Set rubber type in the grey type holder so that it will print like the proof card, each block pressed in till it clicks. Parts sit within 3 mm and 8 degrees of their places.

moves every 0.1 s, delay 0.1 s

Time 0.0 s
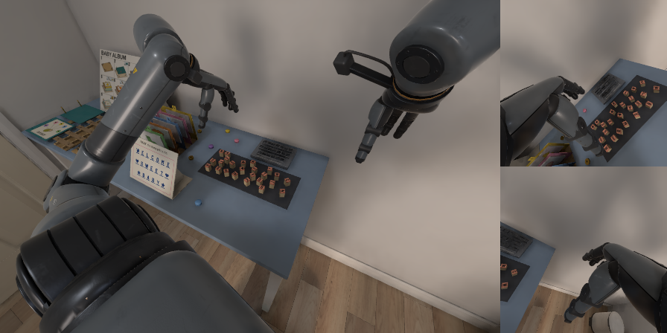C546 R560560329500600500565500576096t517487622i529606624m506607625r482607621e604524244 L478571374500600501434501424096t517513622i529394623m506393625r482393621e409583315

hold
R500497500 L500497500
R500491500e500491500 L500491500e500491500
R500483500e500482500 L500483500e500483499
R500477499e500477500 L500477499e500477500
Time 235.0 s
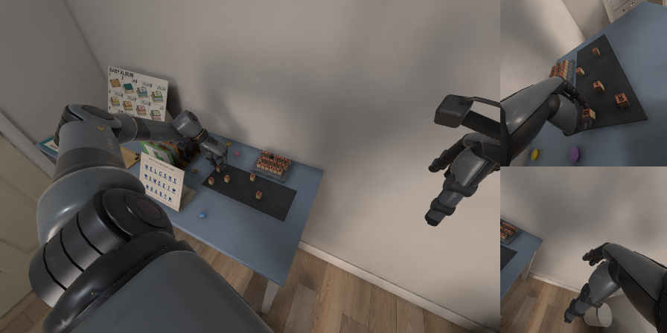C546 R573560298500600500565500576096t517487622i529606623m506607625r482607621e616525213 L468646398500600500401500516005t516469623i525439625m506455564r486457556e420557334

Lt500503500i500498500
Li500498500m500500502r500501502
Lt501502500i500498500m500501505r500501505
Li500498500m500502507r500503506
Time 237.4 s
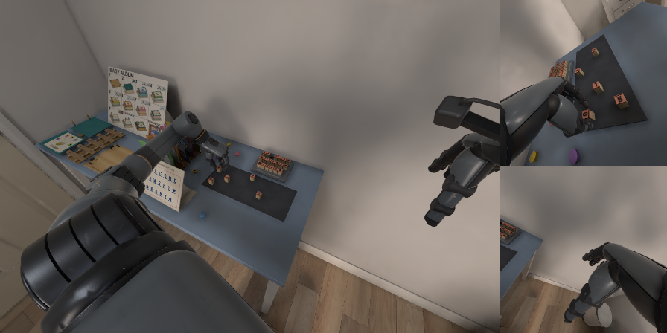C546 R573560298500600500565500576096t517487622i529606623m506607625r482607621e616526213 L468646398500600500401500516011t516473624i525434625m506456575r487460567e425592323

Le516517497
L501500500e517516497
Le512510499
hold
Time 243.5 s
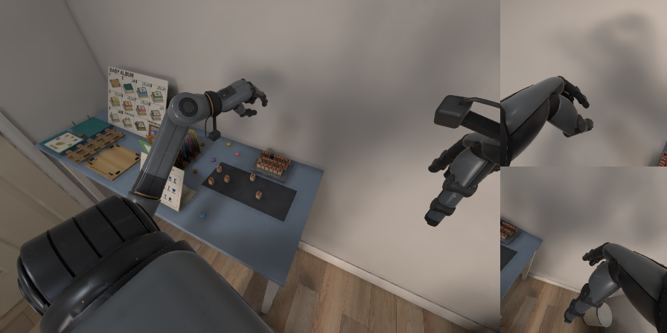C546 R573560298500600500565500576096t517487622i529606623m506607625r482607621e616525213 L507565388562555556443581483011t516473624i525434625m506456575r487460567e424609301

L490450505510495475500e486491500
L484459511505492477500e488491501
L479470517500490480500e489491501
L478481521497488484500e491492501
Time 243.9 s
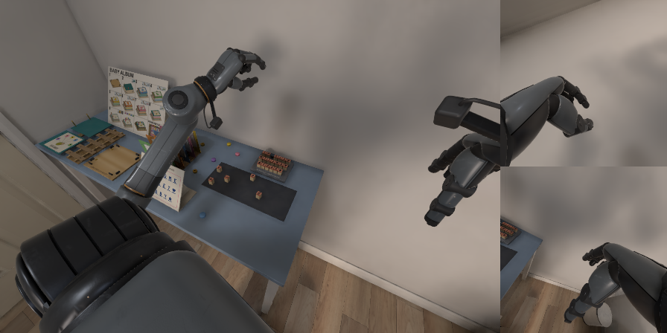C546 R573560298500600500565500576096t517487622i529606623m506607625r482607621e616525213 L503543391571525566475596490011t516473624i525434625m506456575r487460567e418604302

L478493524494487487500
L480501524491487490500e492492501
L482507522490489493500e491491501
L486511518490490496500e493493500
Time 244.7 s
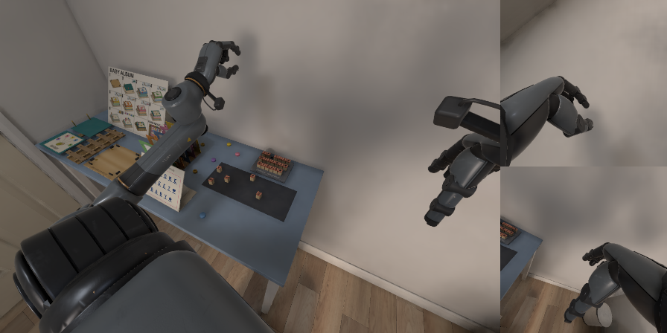C546 R573560298500600500565500576096t517487622i529606623m506607625r482607621e616526213 L489545407556529578501594465011t516473624i525434625m506456575r487460567e412599303

hold
hold
hold
L499501501500499500500
L496505504497497500500
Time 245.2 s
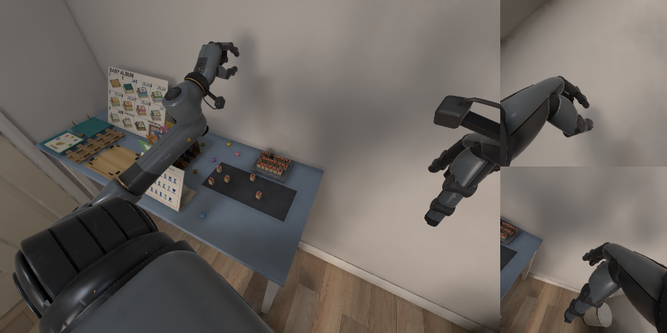C546 R573560298500600500565500576096t517487622i529606623m506607625r482607621e616525213 L488546407555529578502593464011t516473624i525434625m506456575r487460567e412599303

L492513510492495500500e497497501
L489524515487492500500e497497501
L486537517483490502500e495494501
L484550515477489506500e493491500
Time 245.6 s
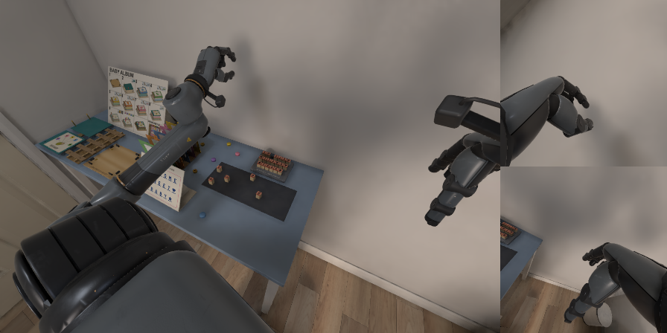C546 R573560298500600500565500576096t517487622i529606623m506607625r482607621e616525213 L484554413548541578505587451011t516473624i525434625m506456575r487460567e411597303

L484564510471490510500e493490501
L486574501468492513500e493489502
L488580489465495516500e492489502
L489579477464498518500e493489503
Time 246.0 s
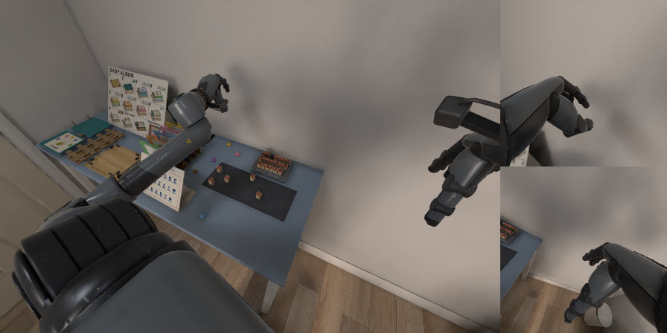C546 R573560298500600500565500576096t517487622i529606623m506607625r482607621e616526213 L477585415529577557502559419011t516473624i525434625m506456575r487460567e408593303

L490571468466502518500e494489503
L491558465470504516500e495490503
L492544467475505513500e496492503
L494530473481504510500e497494503
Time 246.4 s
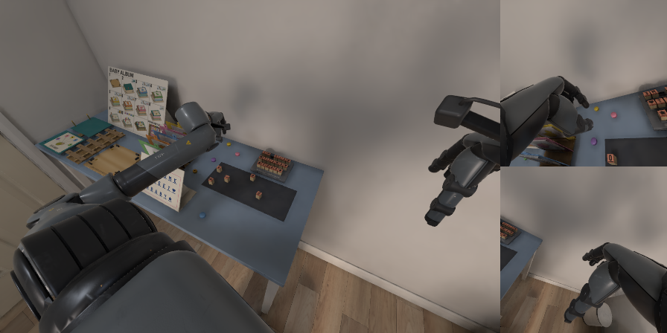C546 R573560298500600500565500576096t517487622i529606623m506607625r482607621e616526213 L472615400507599514490515402011t516473624i525434625m506456575r487460567e405589304

L496515484489503505500e499496502
L499505495
L500500500
hold
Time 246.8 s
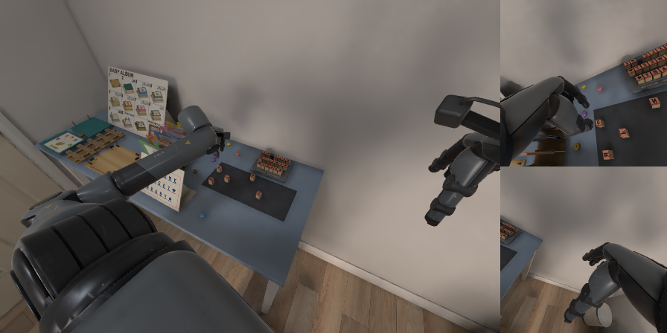C546 R573560298500600500565500576096t517487622i529606623m506607625r482607621e616525213 L471621394500600500485500401011t516473624i525434625m506456575r487460567e405588304

hold
hold
L500500500
L497505502500500501500
L494513504
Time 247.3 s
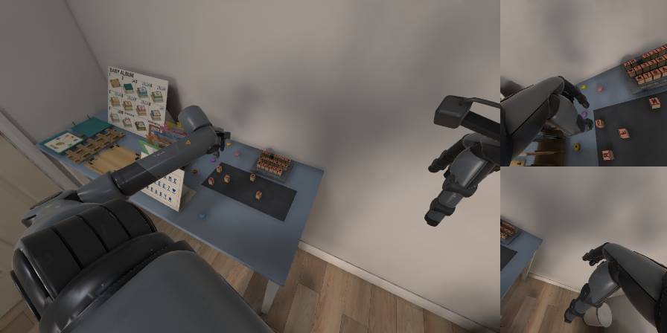C546 R573560298500600500565500576096t517487622i529606623m506607625r482607621e616525213 L470622394500600500485500401011t516473624i525434625m506456575r487460567e405588304

L492531507
L490546508
L493538505
L497521501
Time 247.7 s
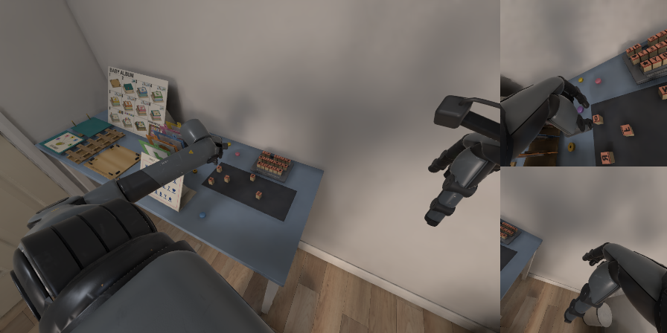C546 R573560298500600500565500576096t517487622i529606623m506607625r482607621e616525212 L467637397500600499485499401011t516473624i525434625m506456575r487460567e407592302

L499508500
L500503499
hold
L500501500
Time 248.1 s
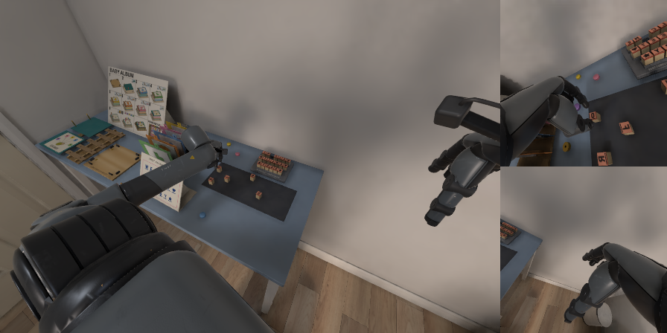C546 R573560298500600500565500576096t517487622i529606623m506607625r482607621e616525213 L467639397500600500485500401011t516473624i525434625m506456575r487460567e407593301

hold
hold
L500505501
L500511501
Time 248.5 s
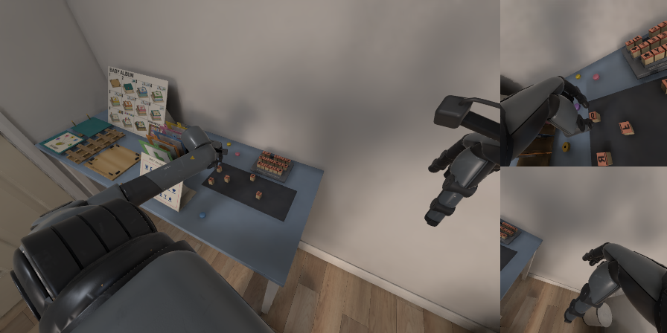C546 R573560298500600500565500576096t517487622i529606623m506607625r482607621e616525213 L467640397500600500485500401011t516473624i525434625m506456575r487460567e407594301

L500514501
L500512500t501496500i500502500
L500508500t501494500i500504500
L499504500t500494500
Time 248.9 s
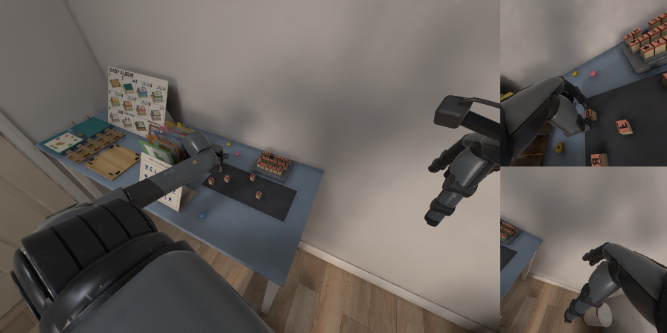C546 R573560298500600500565500576096t517487622i529606623m506607625r482607621e616525212 L467645398500600500485500401007t517470624i525436625m506456575r487460567e408595301

Li500504500
Lt500495499i500504499
Lt502487495i499513495m500500497r500500497
L500498500t503480492i499519492
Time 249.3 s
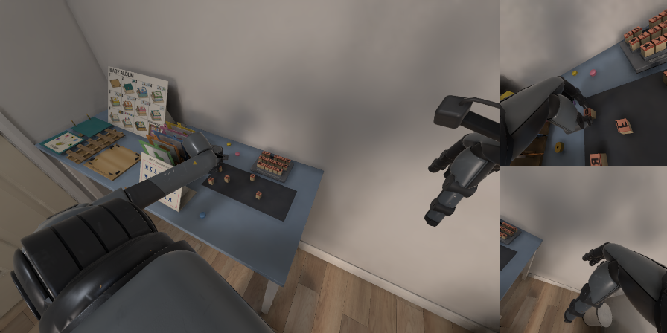C546 R573560298500600500565500576096t517487622i529606623m506607625r482607621e616525213 L466646398500600500485500401002t516466623i525439624m506456574r487459566e408595301

L501491500t503483494i499516494m500500497r500500497
L500483500i499516494m500500497r500500497
L500477500t504484494i499517493m500500497r500500497e494489505
L503475500i499516494m500500497r500500497
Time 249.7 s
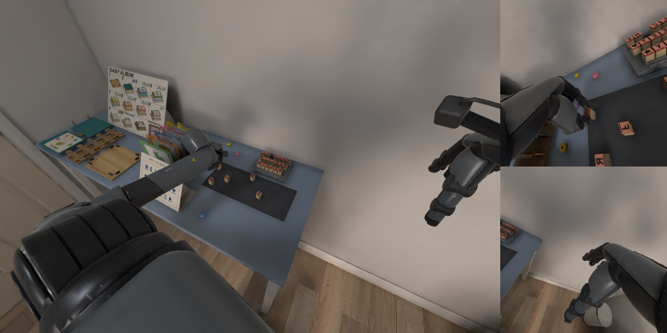C546 R573560298500600500565500576096t517487622i529606623m506607625r482607621e616525213 L467639398500600500485500401001t515465623i525440624m506456570r487459562e407593302

L515481504
L532488509t504485495i499515494m500500497r500500497
L547495514
L558499516500501501500
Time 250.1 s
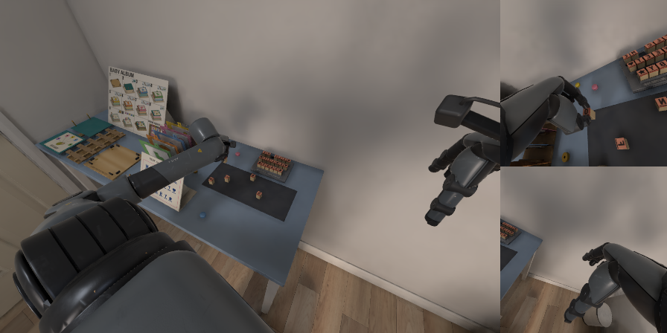C546 R573560298500600500565500576096t517487622i529606623m506607625r482607621e616525213 L479633401500600500486500401000t515465623i525440624m506456566r487459559e414593311

L562501516t504486496m500500497r500499498
L563500516
L561499516
L560500515500501499500i499514495m500499499r500498499
